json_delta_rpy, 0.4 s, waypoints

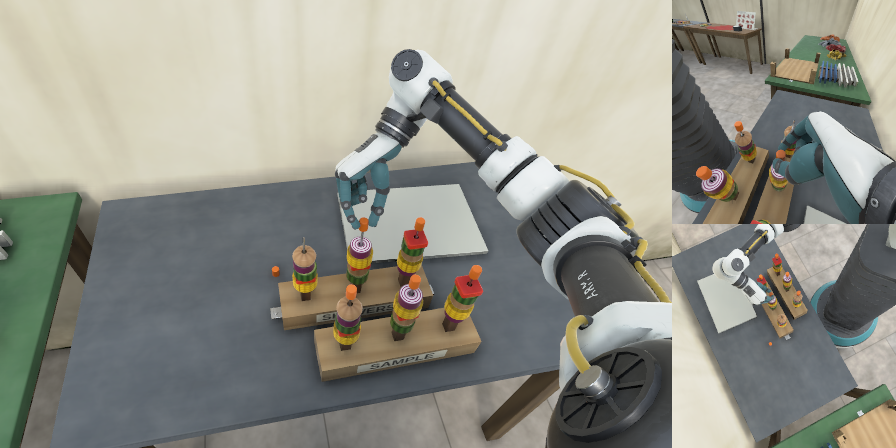R 364 -439 259, -42 35 -84, 65 76 0, 4, tips 15 33 124, 16 61 126, 7 44 66, -10 42 59, -21 41 54. Base. Camera 120 -40 791, 39 -52 -76, -77 -63 4

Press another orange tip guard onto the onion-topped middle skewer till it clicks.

{"arm": {"position": {"x": 0.6, "y": 0.6, "z": -11.5}, "grip": 0.00, "thumb": {"thumb_x": 2.0, "thumb_y": 4.0, "thumb_z": -1.0}, "index": {"index_x": 0.5, "index_y": -4.1, "index_z": -1.1}, "middle": {"middle_x": -0.1, "middle_y": 0.1, "middle_z": -0.6}, "ring": {"ring_x": -0.1, "ring_y": 0.0, "ring_z": -0.2}, "little": {"little_x": 0.5, "little_y": 0.0, "little_z": 0.3}}, "base": {"forward": -0.1, "left": -0.2, "turn_left": 0.0}}
